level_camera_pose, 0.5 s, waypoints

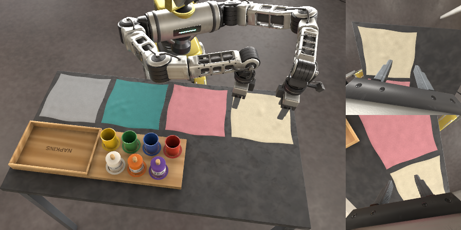R 243 848 657, 0 100 0, 29 0 96, 58. L 405 849 608, 0 100 0, -28 0 -96, 58. Base. Camera 1003, 0 82 57, 100 0 0
R561712414500600500529500596058 L601712402500600500472500404058 B500500500

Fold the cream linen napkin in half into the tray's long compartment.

B500500511
